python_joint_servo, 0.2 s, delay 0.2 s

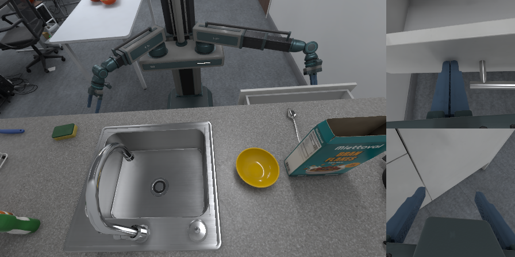R joints 40 4 23 0 -48 0, 497 -550 41, 51 -44 -74, -65 -76 0, 80. L joints 67 109 119 38 -64 106, 461 792 49, 68 19 -71, 10 -98 -16, 0. Torso joints 488. Camera 1213 125 836, -55 -5 -83, 1 100 -7
right.servo_j([0.704, 0.004, 0.023, -0.005, -0.833, 0.002])
right.gripper.move(0.080)
left.servo_j([1.164, 0.109, 0.119, 0.663, -1.114, 1.854])
left.gripper.move(0.000)
torso.move(0.488)

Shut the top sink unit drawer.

left.servo_j([1.061, 0.127, 0.136, 0.623, -1.051, 1.947])
left.gripper.move(0.005)
